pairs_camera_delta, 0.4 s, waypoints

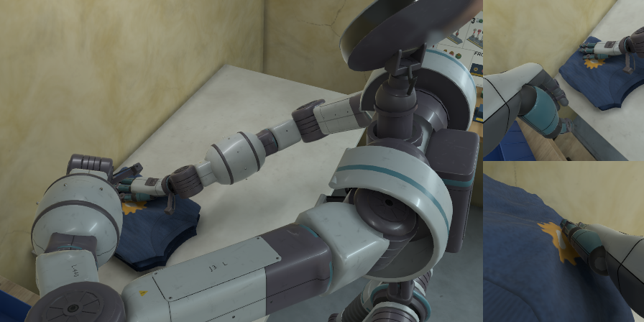R -340 150 1636, -29 58 76, -88 -48 3, 35, tips 72 128 92, 37 177 120, 6 190 126. L -335 159 1194, 12 82 55, 63 37 -69, 28, tips 21 -34 153, 30 -82 155, 6 -82 155. Base. Camera 1989, -1 -75 -66

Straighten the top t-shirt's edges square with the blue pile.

R: position x=+0 y=+3 z=+4 rotation rx=+0.0 ry=+0.0 rz=+0.0 grip=-1 index index_x=+0 index_y=+0 index_z=+0 middle middle_x=+0 middle_y=+0 middle_z=+0 | L: position x=+0 y=+0 z=+0 grip=-1 thumb thumb_x=+0 thumb_y=+1 thumb_z=+0 index index_x=+0 index_y=+0 index_z=+0 middle middle_x=+0 middle_y=+0 middle_z=+0 | base forward=+0 left=+0 turn_left=+0.0
